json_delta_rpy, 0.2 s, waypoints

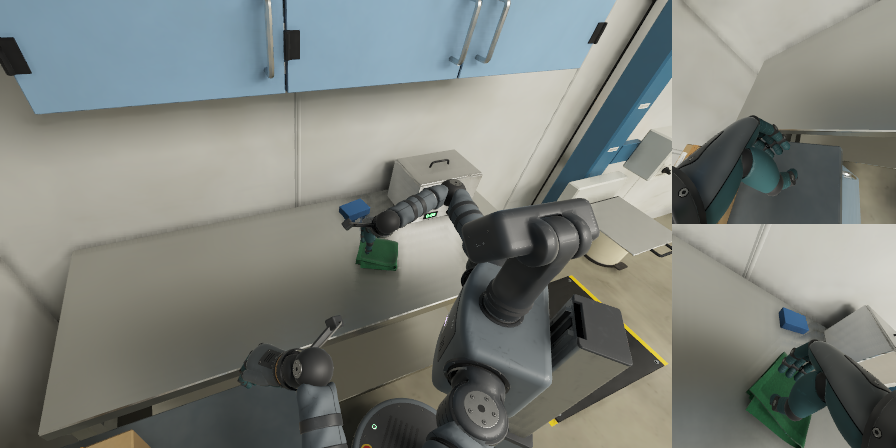R 383 -289 73, 0 0 -100, 47 -88 0, 34, tips 15 22 124, 21 71 125, 4 71 125, -12 72 122, -27 74 109. L 421 215 133, 1 0 -100, -99 13 -1, 30, tips 15 -24 124, 21 -69 125, 4 -70 125, -12 -70 122, -27 -72 109. Camera 229 466 860, 24 -69 -68, -92 -39 7

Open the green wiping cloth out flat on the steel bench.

{"right": {"position": {"x": -0.3, "y": -0.8, "z": -4.5}, "rotation": {"roll": 0.1, "pitch": -0.1, "yaw": 0.1}, "thumb": {"thumb_x": 0.2, "thumb_y": 0.4, "thumb_z": 0.0}, "index": {"index_x": 0.0, "index_y": 0.1, "index_z": 0.0}, "middle": {"middle_x": 0.0, "middle_y": 0.5, "middle_z": 0.0}, "ring": {"ring_x": 0.0, "ring_y": 0.9, "ring_z": 0.0}, "little": {"little_x": 0.1, "little_y": -0.2, "little_z": 0.0}}, "left": {"position": {"x": -0.5, "y": 3.2, "z": -4.3}, "rotation": {"roll": 0.0, "pitch": 0.1, "yaw": 0.1}, "thumb": {"thumb_x": 0.2, "thumb_y": -0.7, "thumb_z": 0.2}, "index": {"index_x": 0.0, "index_y": 0.4, "index_z": 0.1}, "middle": {"middle_x": 0.0, "middle_y": -0.1, "middle_z": 0.0}, "ring": {"ring_x": 0.0, "ring_y": 0.1, "ring_z": 0.0}, "little": {"little_x": 0.2, "little_y": 0.7, "little_z": 0.3}}}
